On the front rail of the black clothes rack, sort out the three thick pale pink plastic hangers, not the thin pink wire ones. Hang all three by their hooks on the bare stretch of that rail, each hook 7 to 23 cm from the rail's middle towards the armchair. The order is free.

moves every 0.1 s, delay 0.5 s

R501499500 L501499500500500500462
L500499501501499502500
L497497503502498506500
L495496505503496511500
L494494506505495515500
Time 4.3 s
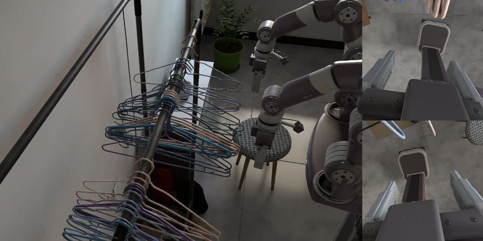C542 R578724555500600500536500593094e635633534 L567723459500600500536500593094e621629438

L492493507505495517500
L492493508505494517500
L493494507505495515500
L494495505504496511500
L497496503503498507500
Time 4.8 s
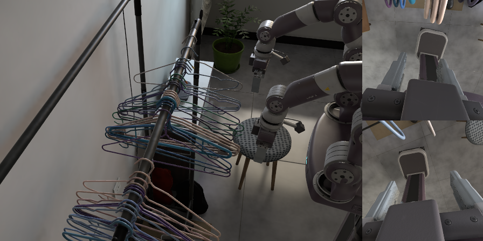C542 R578724555500600500536500593094e635633534 L565722460489599503532501595056e624629437

L499498502
hold
hold
L500500500500500500480
L497503501
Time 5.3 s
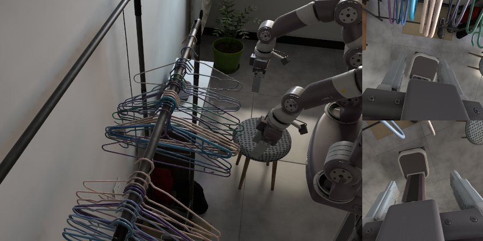C542 R578724555500600500536500593094e635633534 L561719464464593508523500597056e634630432

L492506503
L486511504
L482514505
L479516506
L478517506
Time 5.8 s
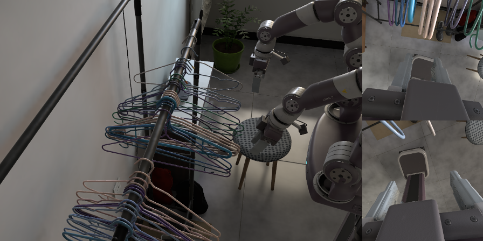C542 R578724555500600500536500593094e635633534 L561719464463592509523500597036e634630432

L478517505
L479516505
L480516505
L482515504
L485512503
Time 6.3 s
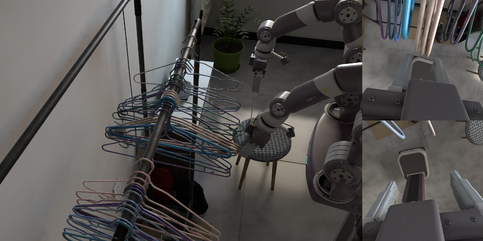C542 R578724555500600500536500593094e635633534 L552726467463592509523500597036e623629438

L489508503
hold
L500500500
hold
hold
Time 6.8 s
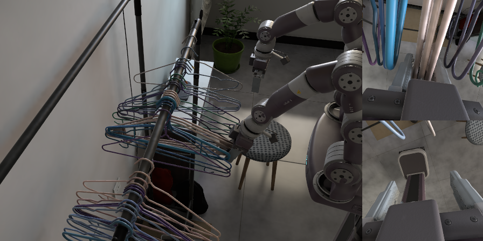C542 R578724555500600500536500593094e635633534 L541735470463593509523500597036e607632445

hold
hold
hold
L501498499
hold
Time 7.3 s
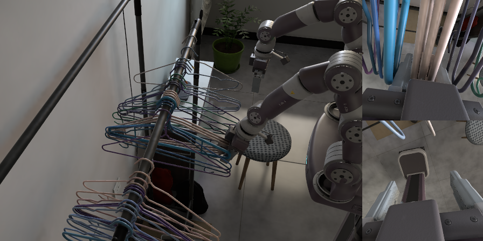C542 R578724555500600500536500593094e635633534 L539736470463592509523500597036e604633446

hold
hold
hold
hold
L502499501500500500464
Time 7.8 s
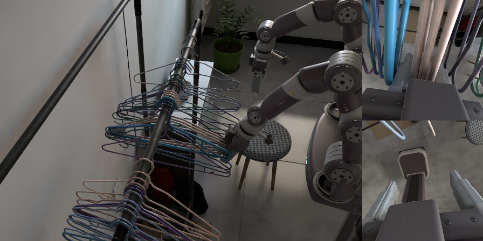C542 R578724555500600500536500593094e635633534 L539736470463592509523500597036e604633446

L502499502
hold
hold
hold
hold
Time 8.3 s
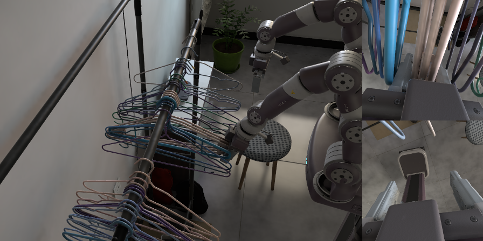C542 R578724555500600500536500593094e635633534 L539736470463592509523500597036e604633446

hold
hold
hold
hold
hold
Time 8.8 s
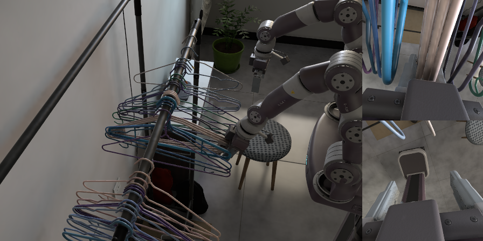C542 R578724555500600500536500593094e635633534 L539736471463592509523500597023e604633446

hold
hold
hold
hold
L499491500
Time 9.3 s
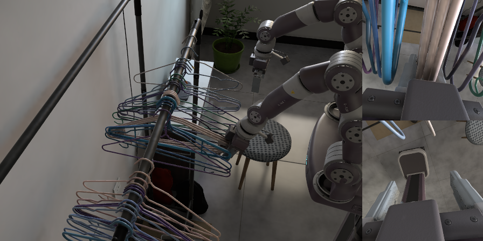C542 R578724555500600500536500593094e635633534 L539736471463592509523500597023e604633446

L498481501499501498500
L496472501499500498500
L496470500499500497500
L492470501499500497500
L488475502499500496500
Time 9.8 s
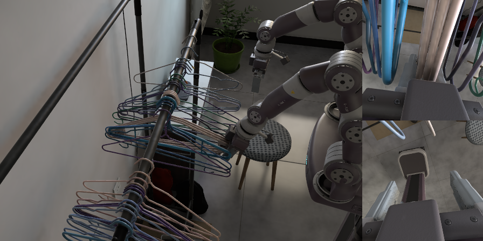C542 R578724555500600500536500593094e635633534 L539736471463592509523500597023e604633446

L485490503499500496500
L487506503499500496500
L501519499499500495500
L518526495499500494500
L537526491499500494500
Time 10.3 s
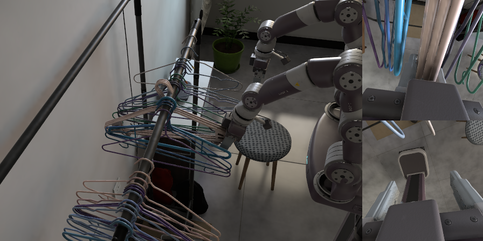C542 R578724555500600500536500593094e635633534 L537722472471595507524500597023e607631444

L549522488498500494500
L554518487498500494500
L554518487498500493500
L549525488498500492500
L541534489498500492500
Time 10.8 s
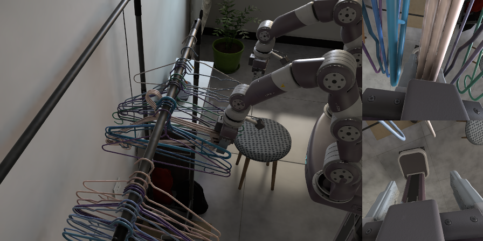C542 R578724555501600500536500593094e635633534 L537730471483598505524500597023e599633447

L529544492499499493500
L517550495499499494500
L509553498499500494500
L504553499499500495500
L501547492499500497500
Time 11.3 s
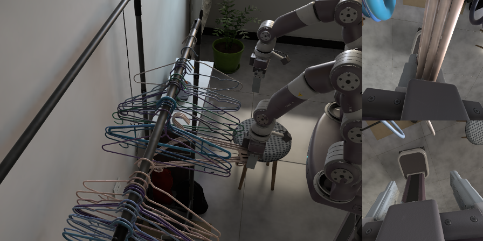C542 R578724555500600500536500593094e635633534 L563742465495600501524500597023e606632445

L498538481499500498500
L494527466
R502499498 L491516454
L489501448
L488489448500500502500
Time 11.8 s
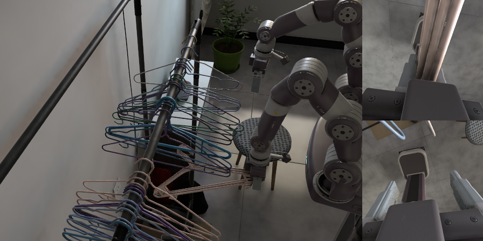C542 R578724556500600500536500593094e635633534 L570770463508600498524500597023e585644455

L487476451500500504500
L487467456500499505500
L489457463499499506500
L491451470500500506500
L491447479500500506500
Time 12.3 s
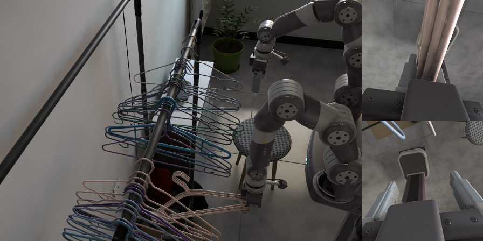C542 R578724555500600500536500593094e635633534 L566779443511599499524499597023e571654445

L488446487500500507500
L478448494501500508500
L468452501502500508500
L457462506502500509500
L451472510502500509500
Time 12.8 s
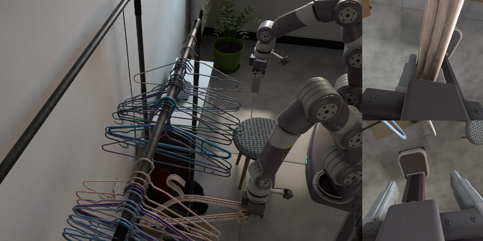C542 R578724555501600500536500593094e635633534 L561760423503600500524499597023e585642430

L449477512502499509500
L451478512503500509500
L462480510502500509500
L476483506502500507500
L489489503
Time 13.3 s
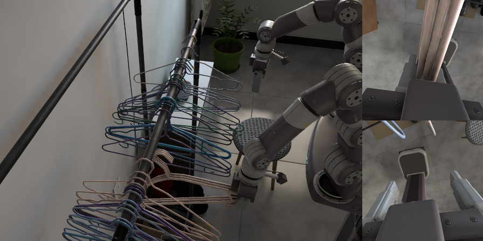C542 R578724555500600500536500593094e635633534 L545737423492600502524500597023e600633432

hold
hold
hold
hold
hold
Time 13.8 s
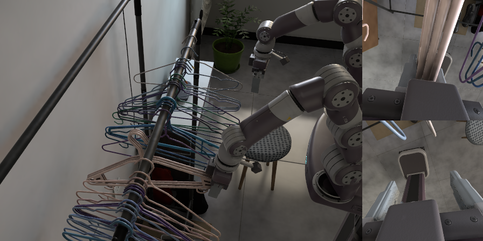C542 R578724555500600500536500593094e635633534 L526728428481598505524500597023e594634433

hold
hold
hold
hold
hold
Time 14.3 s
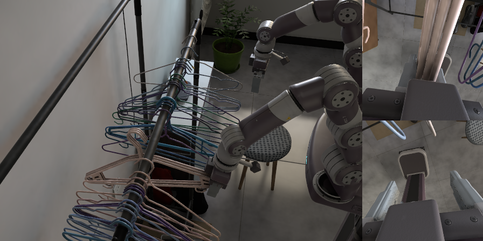C542 R578724555501600500536500593094e635633534 L525728428481598505524500597023e594635433

L496490502500500504500
L492482502501500506500
L499478501502500507500
L509482498502500507500
L515496497501500507500
L515512496501500506500
L511520497501500505500
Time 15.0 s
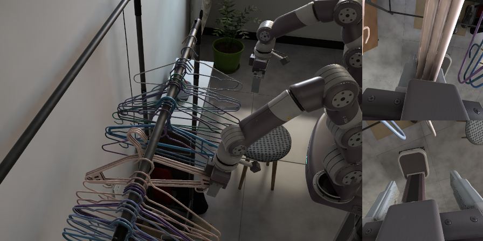C542 R578724555501600500536500593094e635633534 L525727428480598505524500597023e594634433

L506522498501499504500
L504521499501499503500
L503519500501500503500
L504516500
L505513499
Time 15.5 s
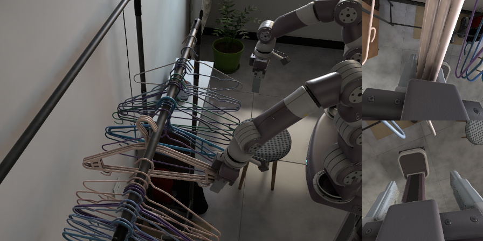C542 R578724555500600500536500593094e635633534 L528723427469595508524500597023e603632434

L505507499
L503502500
hold
L502500500500500500500
hold
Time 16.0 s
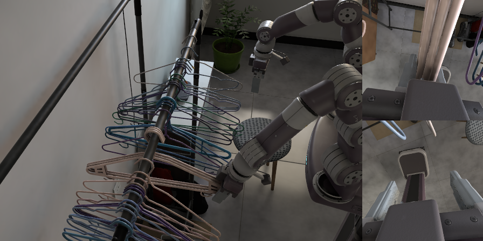C542 R578724555501600500536500593094e635633534 L529734427464593509524500597023e600634432

hold
hold
hold
hold
hold
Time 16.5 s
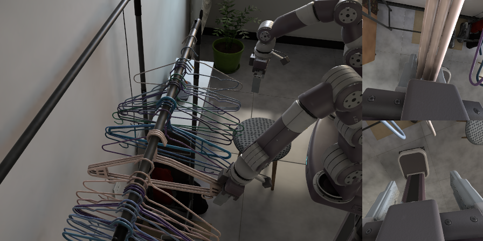C542 R578724555500600500536500593094e635633534 L530736427463592509524500597023e599634432

hold
hold
hold
L501500500
hold
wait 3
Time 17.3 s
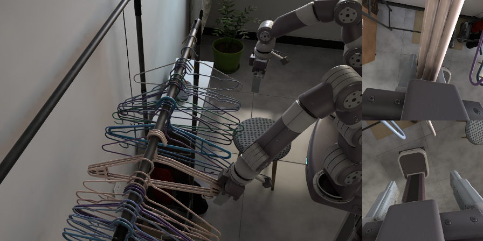C542 R578724555500600500536500593094e635633534 L530736427463592509524500597023e599634432

hold
hold
hold
hold
hold
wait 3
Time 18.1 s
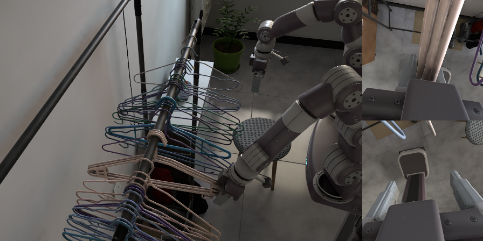C542 R578724555500600500536500593094e635633534 L530736427463592509524500597023e599634432

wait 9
L502499500500500500539
hold
hold
hold
L502497500
L507489499
L513479497
L520470495
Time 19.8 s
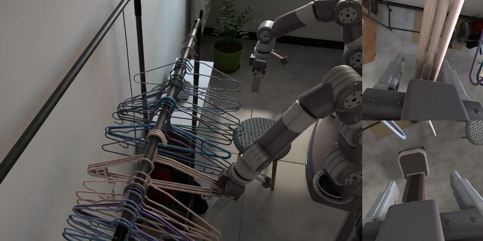C542 R578724555500600500536500593094e635633534 L530736427463592509524500597062e599634432

L527466494
L536467492
L543471490
L546478489
L544485489
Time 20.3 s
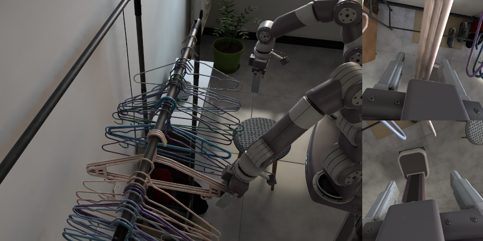C542 R578724555501600500536500593094e635633534 L533731426463592509524500597062e604633433

L535491492
L523495494
L511498497
hold
hold
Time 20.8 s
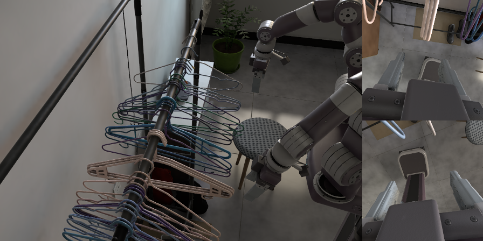C542 R578724555500600500536500593094e635633534 L553716421462592509524500597062e627629440

hold
hold
L501499500
hold
hold
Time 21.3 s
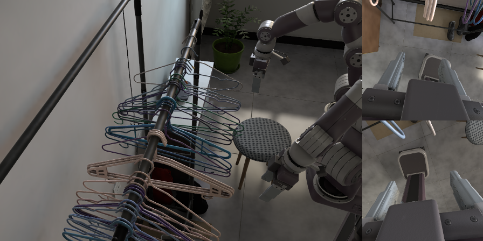C542 R578724555500600500536500593094e635633534 L561715419463592509524500597062e635630445

hold
hold
hold
hold
hold
